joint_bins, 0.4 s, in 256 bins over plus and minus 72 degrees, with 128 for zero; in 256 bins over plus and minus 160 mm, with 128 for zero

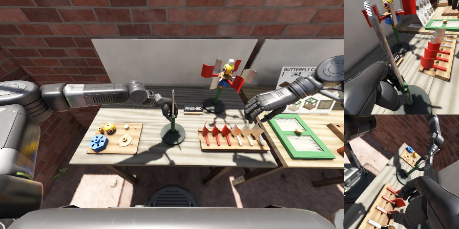R joints 70 81 -59 106 123 -84 -63, 344 -338 253, 0 0 -100, 1 100 0, 34, tips 15 22 124, 21 72 125, 4 71 125, -12 72 122, -28 74 109. L joints 89 36 -103 104 89 -35 33, 431 -4 160, -27 -29 -92, -75 67 1, 14, tips 17 -30 124, 20 -61 125, 4 -58 125, -12 -54 122, -28 -56 109. Torso joints 376. Base. Head 0 50. Camera 69 -2 614, 64 0 -77, 0 -100 0

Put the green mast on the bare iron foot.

128 128 128 128 128 128 128 91 128 128 128 128 128 128 128 128 128 128 128 128 128 128 128 114 113 151 94 166 86 47 1 128 128 128 128 128 128 128 128 128 128 128 128 128 128 128 128 128 128 128 128 128
